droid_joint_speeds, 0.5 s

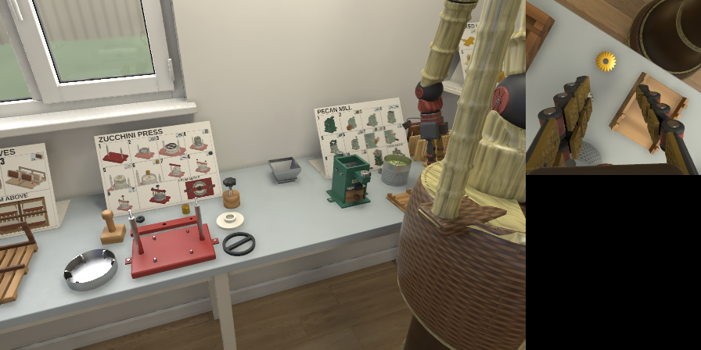R joints 16 20 39 103 -24 30 147, 413 -165 132, -22 -14 -96, -63 78 3, 52. Torso joints 415. Base. Camera -458 631 690, 86 -18 -48, -22 -98 -4

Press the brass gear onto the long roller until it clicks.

[0.07, 0.18, 0.15, -0.18, -0.26, -0.07, 0.32, 0.60, 0.001, 0.000, 0.000, 0.000]
